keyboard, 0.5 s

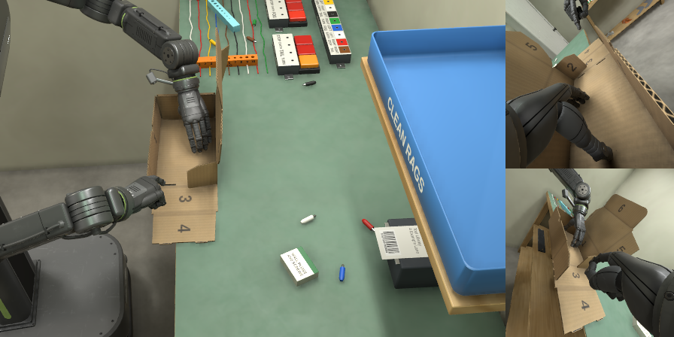R -212 897 751, 17 95 25, 55 -30 78, 0, tips 28 66 79, 24 92 102, 5 34 54, -8 31 50, -18 32 46. L -155 962 1029, 1 100 -3, -31 3 95, 81, tips 13 11 102, 18 -89 104, 4 -90 105, -11 -90 102, -23 -88 86. Base. Camera 1835, 0 72 69, 100 0 0

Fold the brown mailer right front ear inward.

R> a27 f58 w14 e1 L> a3 r2 s1 B 0 0 -0.1
